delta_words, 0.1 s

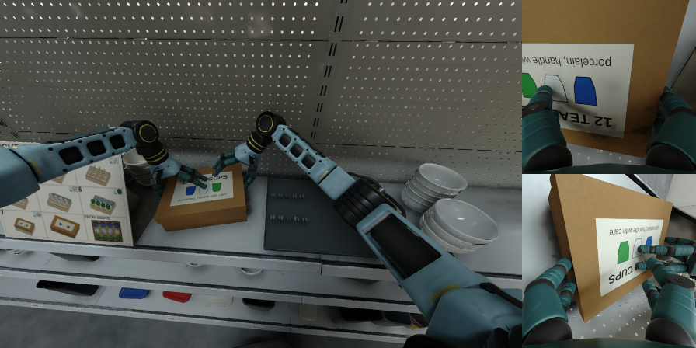R -99 406 436, -58 81 -10, -80 -59 -11, 100, tips 19 -58 131, 19 58 131, -19 58 131, -19 -58 131. L -270 443 409, 20 98 2, -97 21 -15, 112, tips 19 69 127, 19 -81 124, -19 -81 124, -19 69 127. Base. Head -8 42. Camera 525, 0 67 74, 100 0 0

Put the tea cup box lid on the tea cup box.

R right 3 down 8 near 1 tipnear 1 tipleft 2 close 17t499509502i500499501m500500500r500512502 L right 12 down 5 away 1 tipleft 1t500491503i500499499m500499500r500490504 B500500500
